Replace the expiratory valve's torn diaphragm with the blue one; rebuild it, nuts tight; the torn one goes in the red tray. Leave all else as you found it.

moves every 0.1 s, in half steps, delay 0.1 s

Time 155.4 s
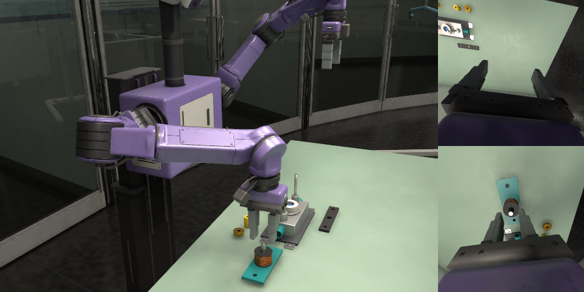C520 R525633453500600500411500545031e442567446 L590556575500600500548500588094e548533641

R500542500e503520494
R500530500
hold
R500508500
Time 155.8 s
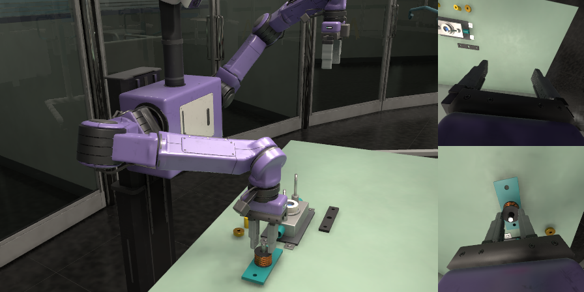C520 R525639453500600500411500545031e443570446 L590556575500600500548500588094e548533641

hold
hold
hold
R500500500500500500468
hold
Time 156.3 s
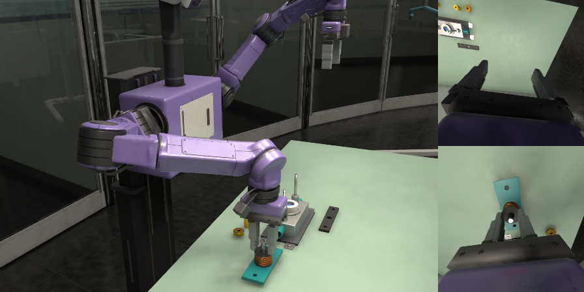C520 R525639453500600500411500545031e443570446 L590556575500600500548500588094e548533641

hold
hold
R499490501
R499474501
R501446504
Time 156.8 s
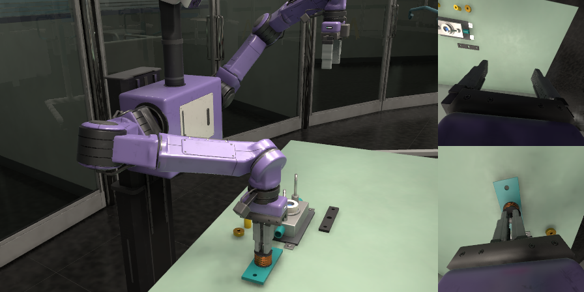C520 R525639453500600500411500545011e443570446 L590556575500600500548500588094e548533641

R504412507
R508384517
R515364530
R522360550
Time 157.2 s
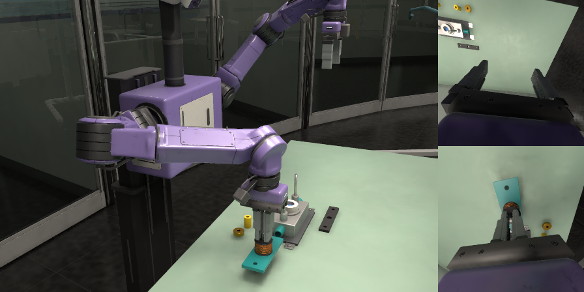C520 R526630453500600500411500545011e442567446 L590556575500600500548500588094e548533641

R533366570e540432528
R545388595500498500500
R556418615
R562448631
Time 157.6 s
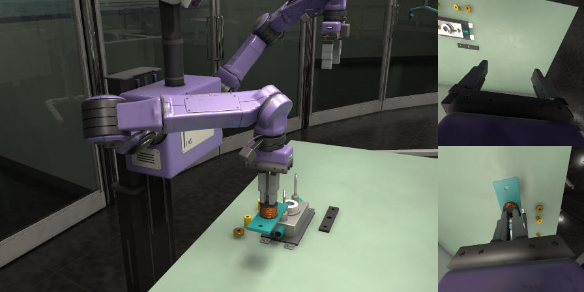C520 R530610462500600500411500545010e447557450 L590556575500600500548500588094e548533641

R566472641e589448548
R566488641e593458550
R564498635
R554502616
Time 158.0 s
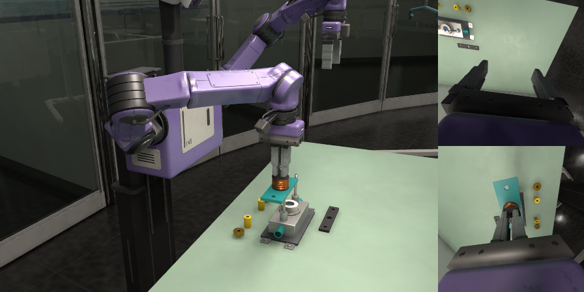C520 R539604481500600499410500544010e459549457 L590556575500600500548500588094e548533641

R542506592
R529508563
R516514534
R507516516
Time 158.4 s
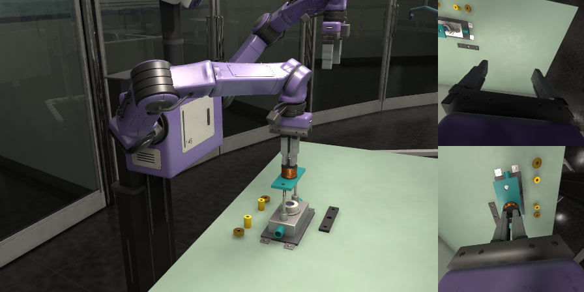C520 R547605497500600499410500544010e470545463 L590556575500600500548500588094e548533641

hold
hold
hold
hold
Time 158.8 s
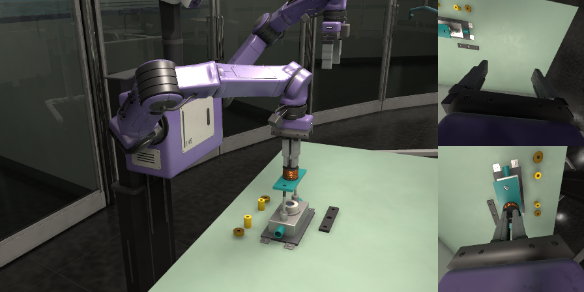C520 R548607498500600500410500544010e471545464 L590556575500600500548500588094e548533641

hold
R500500500
R500504500
R500508500
R500512500
R500514500
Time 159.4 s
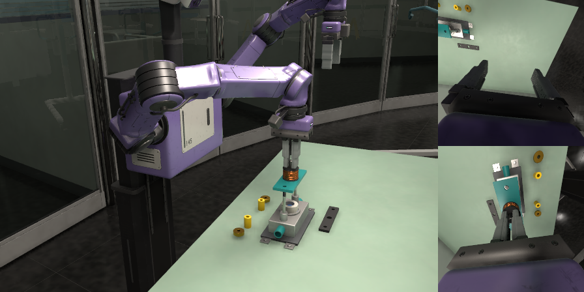C520 R548608498500600500410500544010e472545464 L590556575500600500548500588094e548533641

R500514500
R499514501
R499514501
R499514501
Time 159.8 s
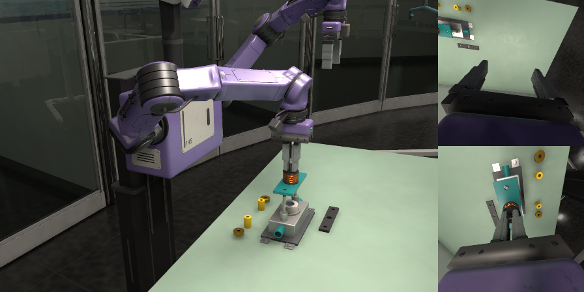C520 R548610498500600500410500544010e472546464 L590556575500600500548500588094e548533641

R500514500
R500514500e504512493
R500514500
R499514501
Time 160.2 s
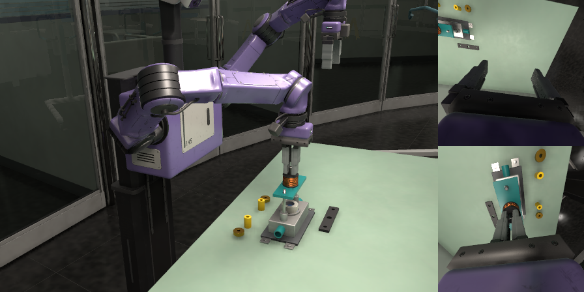C520 R548612498500600500410500544010e472547463 L590556575500600500548500588094e548533641

R499512501
R499514501
R500514500
R500514500
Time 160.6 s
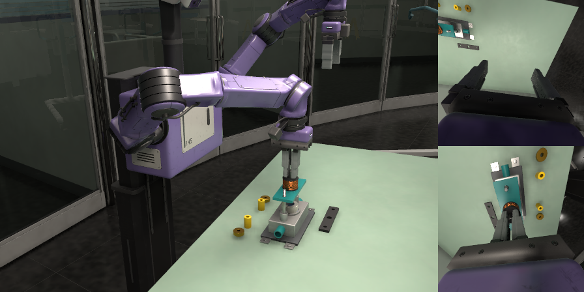C520 R548615499500600500410500544010e473548462 L590556575500600500548500588094e548533641

R500514500
R499512501
R499512501
R499512501
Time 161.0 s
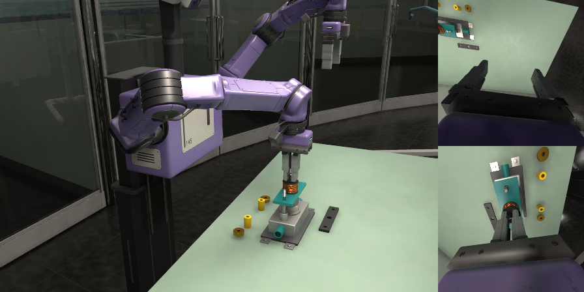C520 R548617498500600500410500544010e473549462 L590556575500600500548500588094e548533641

R499514499
R499514499
R499514499
R500514500
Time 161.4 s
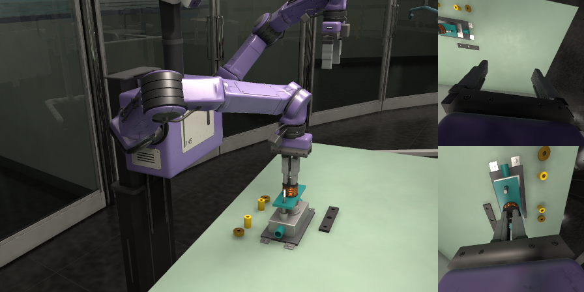C520 R548620498500600500410500544010e474550462 L590556575500600500548500588094e548533641

R500514500
R500514500
R499514501
R499512501
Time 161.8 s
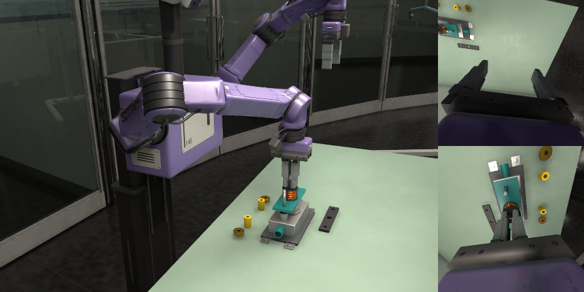C520 R548622498500600500410500544010e474551461 L590556575500600500548500588094e548533641

R499512501
R500510500
hold
hold
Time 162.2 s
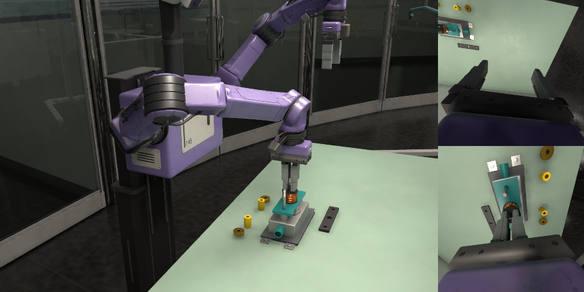C520 R548624498500600500410500544010e475551461 L590556575500600500548500588094e548533641

hold
R499502501501500501518
hold
hold
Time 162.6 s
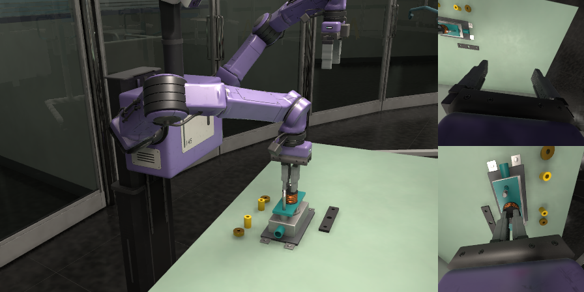C520 R548624498500600500410500544027e475551461 L590556575500600500548500588094e548533641

hold
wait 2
R499474499
R494450500e486484502
R470430498e462476497
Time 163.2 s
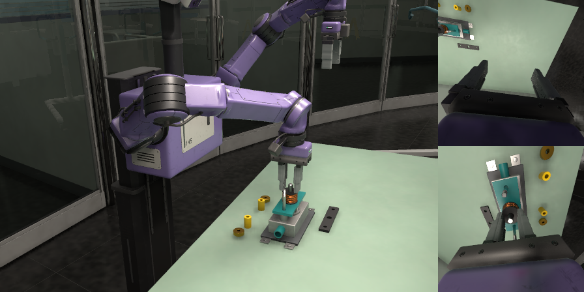C520 R548624499500600500410499544028e475552461 L590556575500600500548500588094e548533641

R439428500499500499519e437474488
R401446497e409482473
R376476496
R373522496
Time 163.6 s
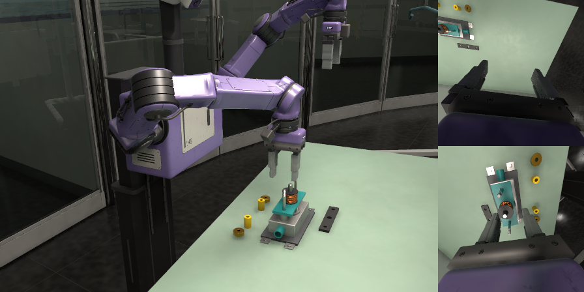C520 R542614498501600500410500544047e467548460 L590557575500600500548500588094e548533641

R384566496
R412606500
R438628501e480554467
R463626502e505554473
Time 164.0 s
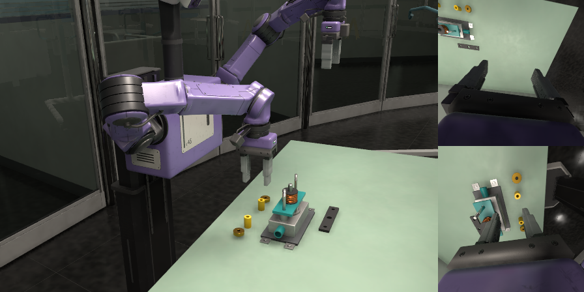C520 R524620498501600500410501544047e454551454 L590556575500600500548500588094e548533641

R480608502
R490574501
R496542501
hold
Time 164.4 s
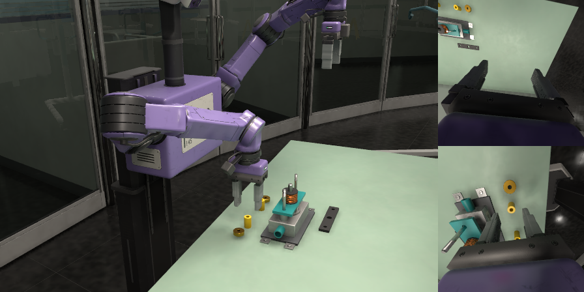C520 R520637498500600500410500544047e455558451 L590556575500600500548500588094e548533641

hold
hold
hold
R500518500500500500490
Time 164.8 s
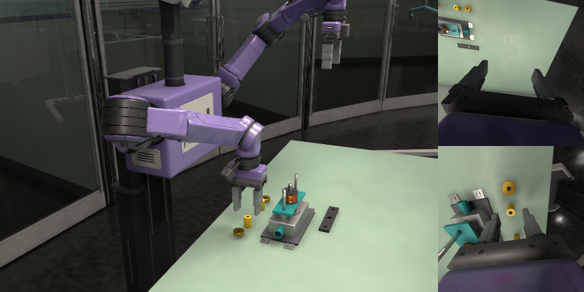C520 R519640498500600500410500544047e455559450 L590556575500600500548500588094e548533641

R500534500
R500544500
R500542500
R500530500
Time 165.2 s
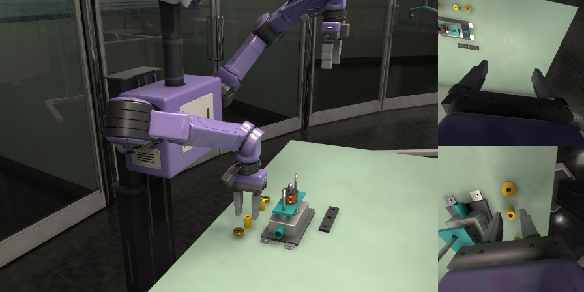C520 R519644498500600500410500544037e457560450 L590556575500600500548500588094e548533641

R500518500
R500508500
hold
hold
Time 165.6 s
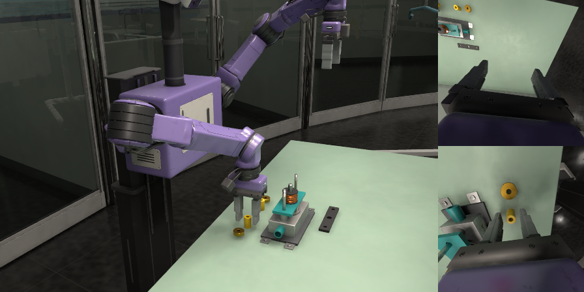C520 R520647498500600500410500544037e458561450 L590556575500600500548500588094e548533641

hold
R500500500500500500476
hold
hold
hold
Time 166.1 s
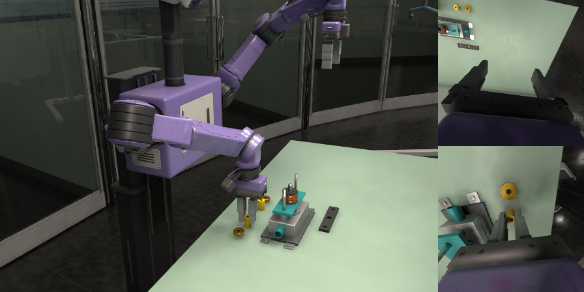C520 R520647498500600500410500544019e458561450 L590556575500600500548500588094e548533641

R500496500
R500474500
R500448500e480486502
R504412499e473474506
R506384497
R513366493
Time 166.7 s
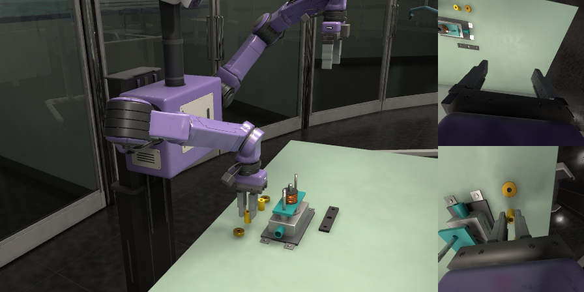C520 R520641498500600500410500544019e456559450 L590556575500600500548500588094e548533641

R522358491
R539364483e495452524
R556378475
R580412463
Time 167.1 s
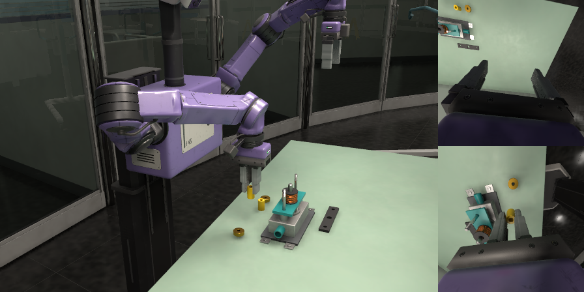C520 R523619496500600500410501544019e452551454 L590556575500600500548500588094e548533641

R596446453
R599478454
R588498459
R560512471e544514506
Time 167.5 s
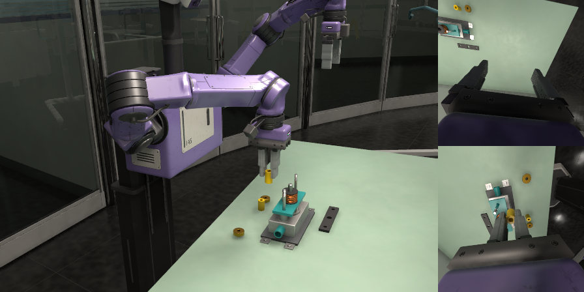C520 R535610491500600500410500544019e458548457 L590556575500600500548500588094e548533641

R533520483
hold
R503512497
hold
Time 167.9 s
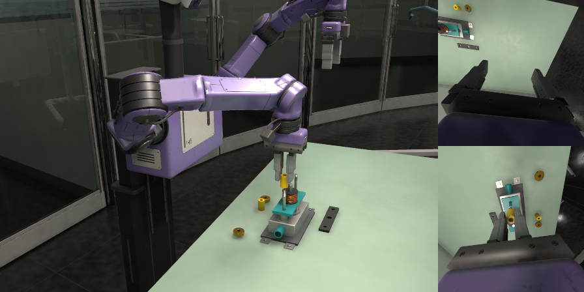C520 R542612487500600500410500544019e464550457 L590556575500600500548500588094e548533641

hold
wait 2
R500502500
R500504500
R500510500
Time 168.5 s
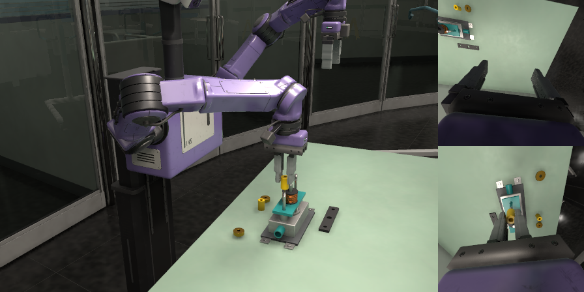C520 R542613487500600500410500544019e464550457 L590556575500600500548500588094e548533641

R500514500
R500516500
R500516500
R500516500
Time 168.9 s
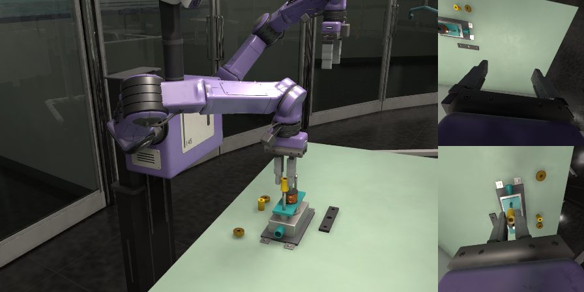C520 R542615487500600500410500544019e464551457 L590556575500600500548500588094e548533641

R500514500
R500514500
R500514500
R500516500
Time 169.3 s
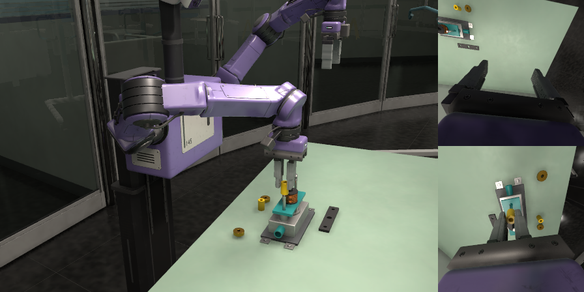C520 R542617487500600500410500544019e465551457 L590556575500600500548500588094e548533641

R500516500
R500516500
R499516501
R499516501
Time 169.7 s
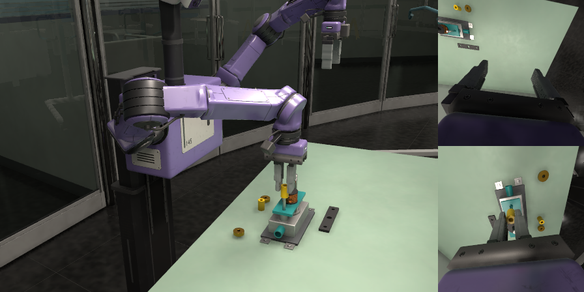C520 R542620487500600500410500544019e465552456 L590556575500600500548500588094e548533641

R500516500
R500516500
R500516500
R500516500
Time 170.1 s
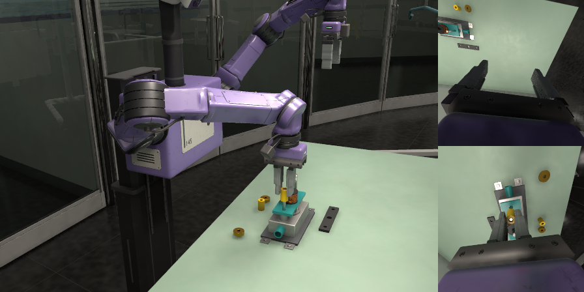C520 R542622487500600500410500544019e465553456 L590556575500600500548500588094e548533641

R500516500
R500516500
R500516500
R500516500
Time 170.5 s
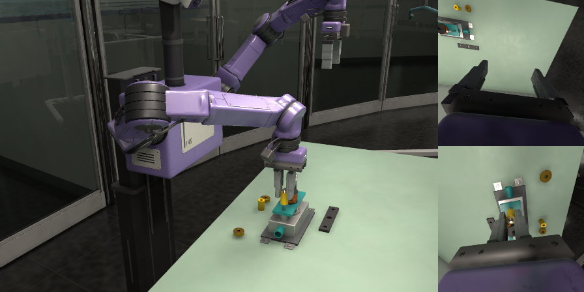C520 R542624487500600500410500544019e466554456 L590556575500600500548500588094e548533641

R500516500
R500516500
R500514500
R500514500
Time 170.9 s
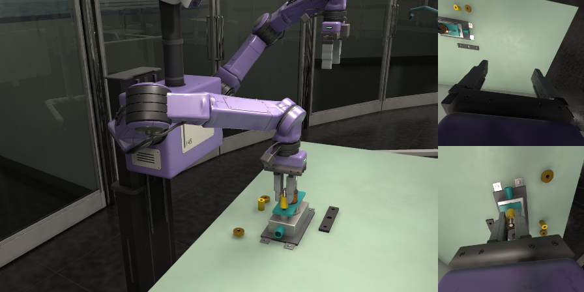C520 R542627487500600500410500544019e466555456 L590556575500600500548500588094e548533641

hold
hold
hold
hold
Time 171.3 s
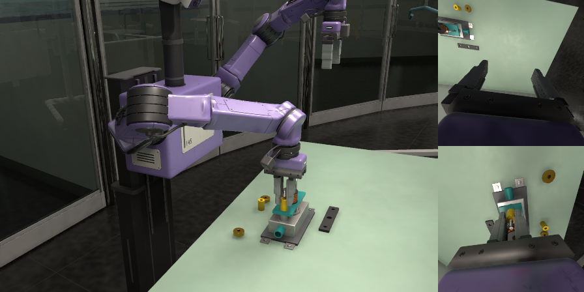C520 R542628487500600500410500544019e467555455 L590556575500600500548500588094e548533641

R499500501501500501516
hold
hold
R500500500
hold
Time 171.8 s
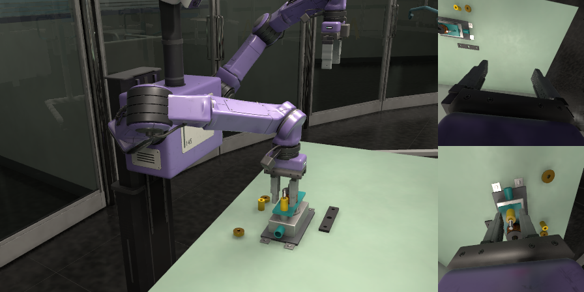C520 R542628487500600500410500544035e467555456 L590556575500600500548500588094e548533641

hold
R500474500e494496500
R499448501e489486502
R495422513e486474508
R489412529499500499513
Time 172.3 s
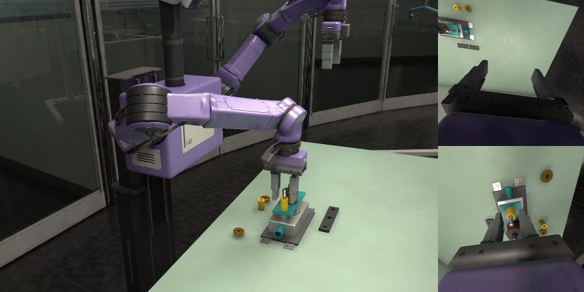C520 R542625487500600500410499544035e466555456 L590556575500600500548500588094e548533641

R480424566
R467444599
R459472626
R455498636e523464536
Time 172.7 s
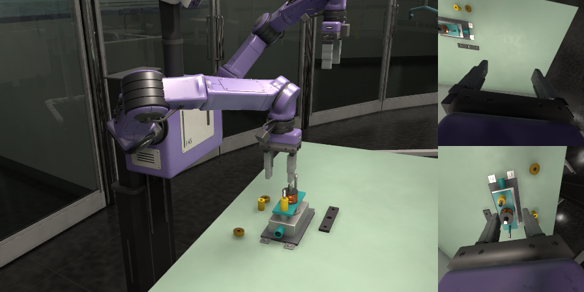C520 R539614496501600500410501544048e465549458 L590556575500600500548500588094e548533641

R456536629
R461572613501500501500
R470606588
R477626563e560530512
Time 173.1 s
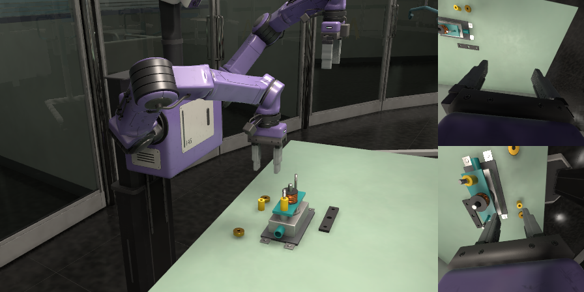C520 R534618515500600499410501544048e469544464 L590556576500600500548500588094e548533641

R486624538
R492608521
R495574510
R498542504
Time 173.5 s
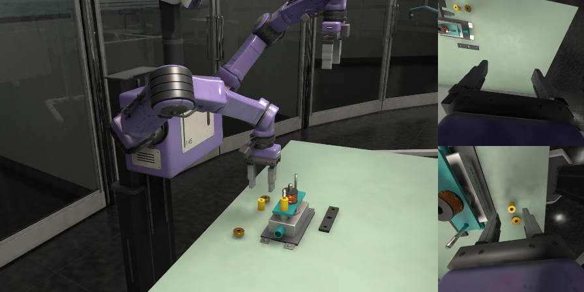C520 R532636521500600499410500544048e477548465 L590556575500600500548500588094e548533641

R499518501
hold
hold
hold
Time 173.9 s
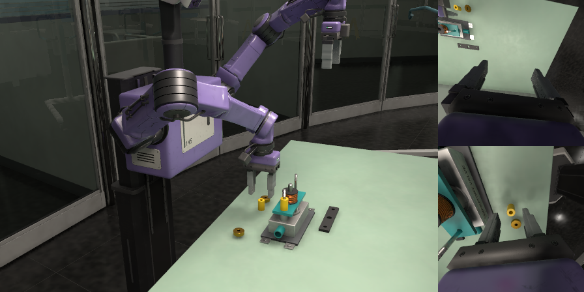C520 R531639522500600500410500544048e479550466 L590556575500600500548500588094e548533641

R500518500500500500490
R500536500
R499546501
R500542500e517524498
R500530500e510518496
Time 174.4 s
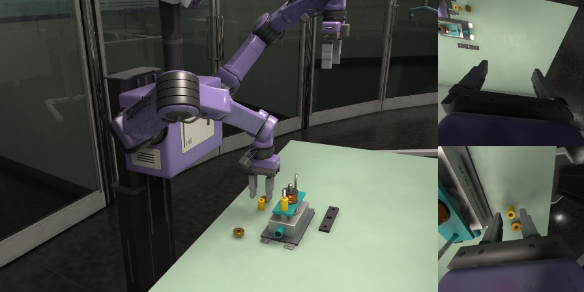C520 R531643522500600500410500544038e481551466 L590556575500600500548500588094e548533641

hold
hold
hold
hold
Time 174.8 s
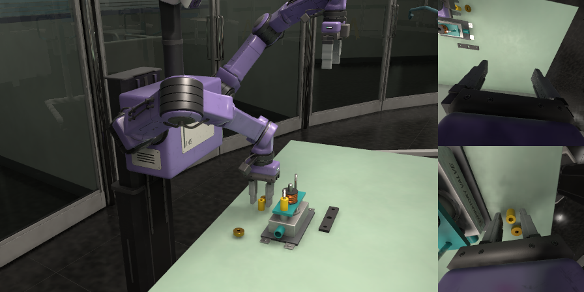C520 R531647522500600500410500544038e482554465 L590556575500600500548500588094e548533641

R500500500500500500475
hold
hold
hold
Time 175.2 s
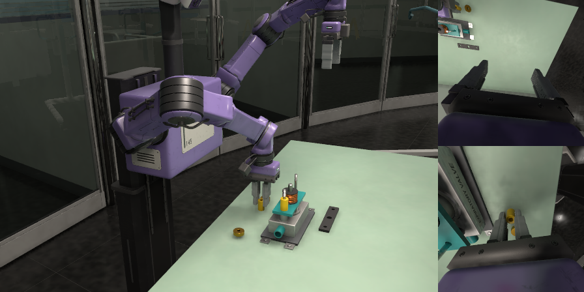C520 R531647522500600500410500544019e482554465 L590556575500600500548500588094e548533641

R500496500
R500476500
R500448500
R503412497
R506384497e458456501
R513366493e456454503
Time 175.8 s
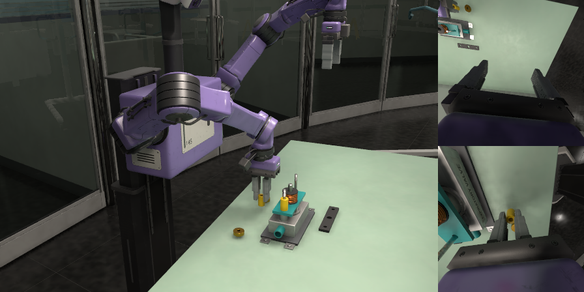C520 R531642522500600500410500544019e480551465 L590556575500600500548500588094e548533641

R522358491e460458507
R537364481
R555378473
R579412461
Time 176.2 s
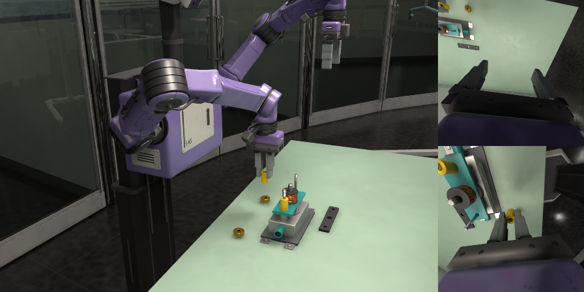C520 R534622520500600500410500544019e474544466 L590556575500600500548500588094e548533641

R596446453
R598478452e546518517
R586498457
R559512469
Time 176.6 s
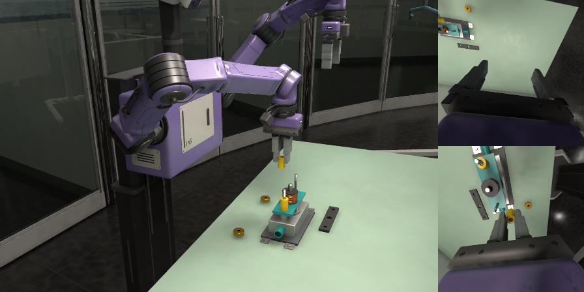C520 R546610514500600500410499544019e477543469 L590556575500600500548500588094e548533641

R533518483
R513516493
hold
hold
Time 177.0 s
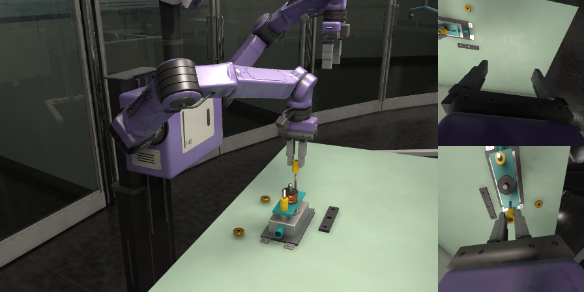C520 R554612510500600500410500544019e481546470 L590556575500600500548500588094e548533641

R500502500
hold
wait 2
R500504500
R500510500
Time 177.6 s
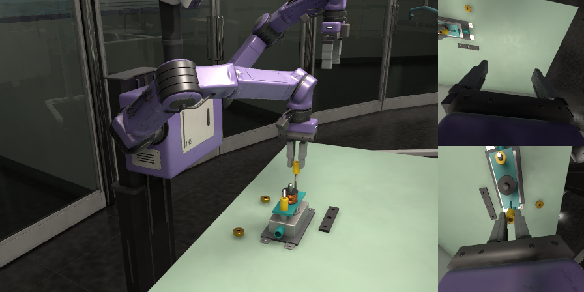C520 R554613510500600500410500544019e481546470 L590556575500600500548500588094e548533641

R500514500
R500516500
R500516500
R500516500
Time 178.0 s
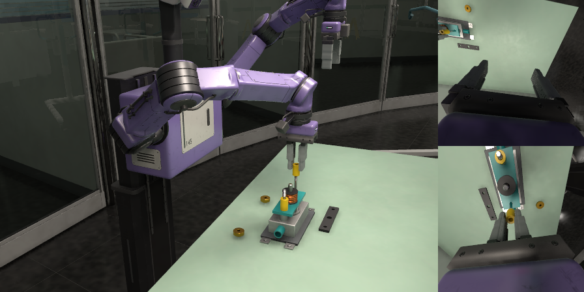C520 R554615510500600500410500544019e481546470 L590556575500600500548500588094e548533641

R500516500
R500516500
R500516500
R500516500
